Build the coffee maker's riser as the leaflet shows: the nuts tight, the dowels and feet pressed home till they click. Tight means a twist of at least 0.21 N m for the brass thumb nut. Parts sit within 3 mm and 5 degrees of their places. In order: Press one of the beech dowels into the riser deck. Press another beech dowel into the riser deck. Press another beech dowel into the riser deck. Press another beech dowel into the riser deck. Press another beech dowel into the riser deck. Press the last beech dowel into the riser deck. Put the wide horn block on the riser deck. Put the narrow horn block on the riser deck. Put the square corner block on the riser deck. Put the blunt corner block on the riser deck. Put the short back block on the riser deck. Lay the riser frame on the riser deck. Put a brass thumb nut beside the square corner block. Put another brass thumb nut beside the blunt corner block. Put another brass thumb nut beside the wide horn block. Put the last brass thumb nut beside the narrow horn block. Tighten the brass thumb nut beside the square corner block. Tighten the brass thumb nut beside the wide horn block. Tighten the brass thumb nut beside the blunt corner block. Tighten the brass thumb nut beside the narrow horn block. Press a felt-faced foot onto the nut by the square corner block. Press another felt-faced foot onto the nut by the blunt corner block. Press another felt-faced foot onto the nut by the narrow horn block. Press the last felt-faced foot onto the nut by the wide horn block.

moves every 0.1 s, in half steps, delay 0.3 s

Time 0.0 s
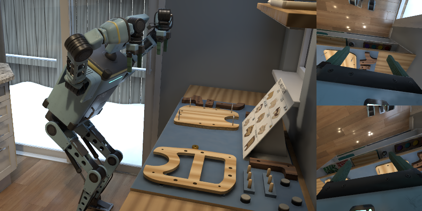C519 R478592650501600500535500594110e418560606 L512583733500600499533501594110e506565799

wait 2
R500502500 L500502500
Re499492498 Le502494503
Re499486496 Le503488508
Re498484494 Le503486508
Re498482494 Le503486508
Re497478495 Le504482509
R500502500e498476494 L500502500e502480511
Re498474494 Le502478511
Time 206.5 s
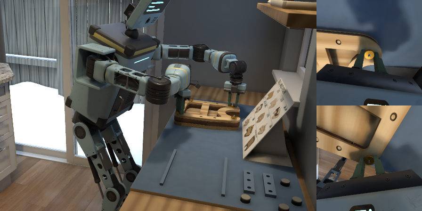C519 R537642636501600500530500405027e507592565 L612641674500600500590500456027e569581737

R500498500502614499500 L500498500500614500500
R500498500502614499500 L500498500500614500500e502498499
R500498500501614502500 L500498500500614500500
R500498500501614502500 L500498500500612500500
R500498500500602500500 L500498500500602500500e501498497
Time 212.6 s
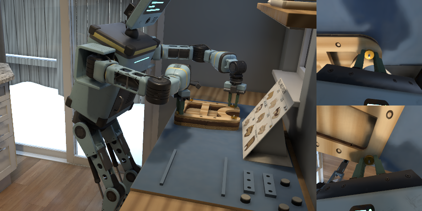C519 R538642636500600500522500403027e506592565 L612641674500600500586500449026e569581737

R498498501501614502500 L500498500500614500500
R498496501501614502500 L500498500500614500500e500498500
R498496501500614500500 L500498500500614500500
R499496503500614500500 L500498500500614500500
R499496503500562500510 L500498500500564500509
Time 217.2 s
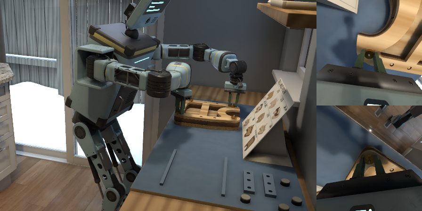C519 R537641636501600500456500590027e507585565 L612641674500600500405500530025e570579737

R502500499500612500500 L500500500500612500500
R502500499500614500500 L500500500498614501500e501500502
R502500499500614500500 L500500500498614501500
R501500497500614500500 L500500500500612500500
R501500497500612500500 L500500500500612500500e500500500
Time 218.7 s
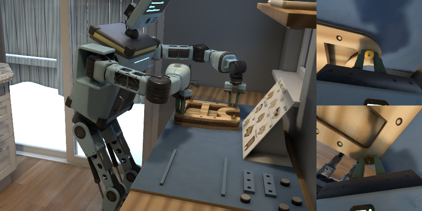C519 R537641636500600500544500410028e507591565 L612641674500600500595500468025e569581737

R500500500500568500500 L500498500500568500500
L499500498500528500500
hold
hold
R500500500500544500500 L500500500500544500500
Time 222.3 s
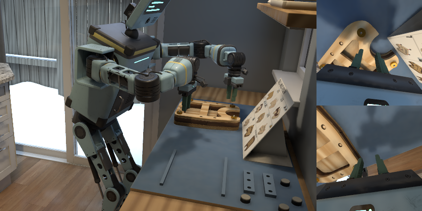C519 R542628610500600501462501407036e495585551 L605628661500600500546500411036e570574728

R513498441500406500500 L477500469500402500500e499492477
R513500441500406500500e476492482 L477500469500402500500e497488478
R513498441499406498500 L479498468500402500500e496490476
R513498441501406497500 L478498467500402500500e497494473
R512502442500408500500 L477502469500402500500e498496475
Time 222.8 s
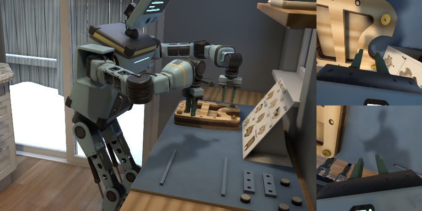C519 R546628594499600500547501412036e488585545 L599628652500600500598500482036e569573722

R513500441500406500500 L477500469500402500500e496494476
R515498442500406500500 L479498468500404500500e494490473
R515500442499406498500 L479500468500404500500
R513500441499406498500 L477500469500402500500
R512498439500408500500 L477500469500402500500
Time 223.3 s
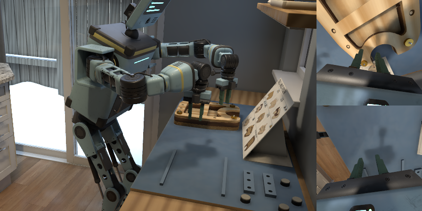C519 R549628578500600500598500479036e483584541 L593628643500600500574500568036e568571716

R513498441500406500500 L479498468500402500500e493492471
R513500441499406498500 L479500468500402500500e491488472
R515500442499408498500 L476498468500400500500e490486471
R513498443499410498500 L475500466500394500500
R512498449500420500500 L477500465500392500500
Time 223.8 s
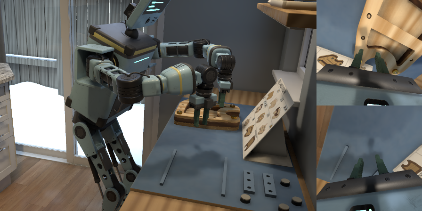C519 R553627561500600500579500562036e480583539 L587628635500600500492500600036e567570708

R509500463500442500500 L476500468500396500500
R506500479499466498500 L478500471500410500500e488488474
R502500492497484499500 L487498480500436500500
L491498487500460500500
L497502495500482500500
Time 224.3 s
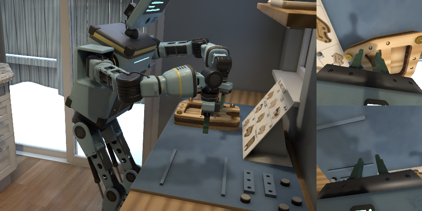C519 R556627547500600501517499599036e480583539 L581627625500600500413499550036e564568700

hold
hold
hold
B500499502
B500495511
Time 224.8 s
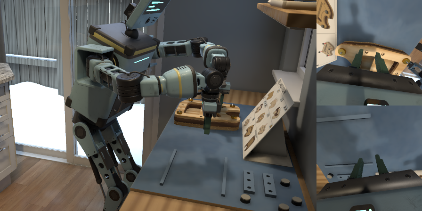C519 R556627546500600500509500600036e480583539 L579627622500600500402500518036e562566696

B500489525
B500482540
B500476553
B500471563
B500469568
B500468570
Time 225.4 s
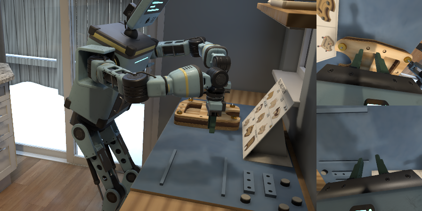C519 R563627550500600500503500600036e488583538 L581627627500600500401500511036e559566700

B500469569
B501471564
B501475556
L501500502 B500480545
B500487530
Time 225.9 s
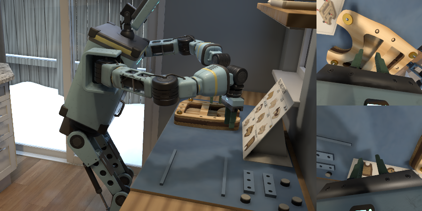C519 R585627566500600500477500597036e515583536 L583627645500600500401500486036e544566711

B500494515
R499498503 B499497509
B496494516
B492487532
B489480547
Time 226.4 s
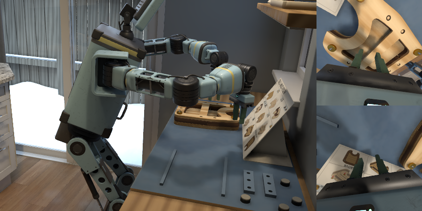C519 R596627578500600500463500593036e532582538 L582627656500600500404500472036e534566715

B487475558
B486472566
B486471570
B486471570
B487473566
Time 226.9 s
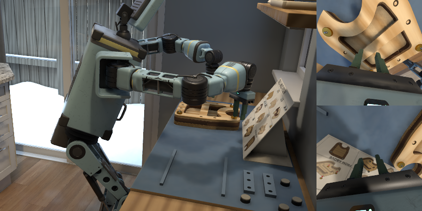C519 R600627591500600500451500587036e542582542 L576627667500600500409500459036e520566719

B488477558
B490481547
B493487533
B496493517
hold
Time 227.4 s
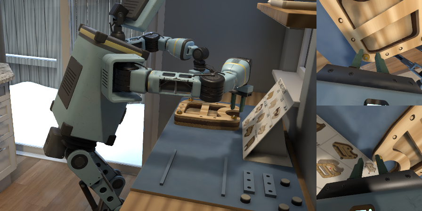C519 R603627616500600500431500572036e559582554 L561627683500600500422500438036e494566720

hold
hold
hold
hold
R504504509500502500500 L495502511500498500500
